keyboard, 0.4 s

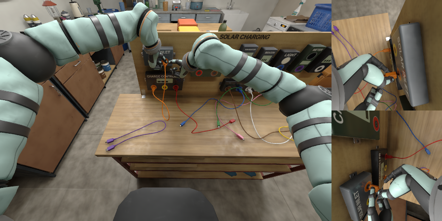R 24 250 467, -69 12 71, 17 98 0, 13, tips 13 21 105, 13 57 105, 5 36 62. L -7 254 498, 64 51 58, 49 -85 20, 1, tips 12 -29 104, 13 -47 105, 6 -38 53. Base. Head 0 42. Camera 504, 0 76 65, 100 0 0

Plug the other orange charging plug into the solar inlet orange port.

R> a22 f5 w10 x8 thumb 0 6 0 index 0 -4 0 L> x1
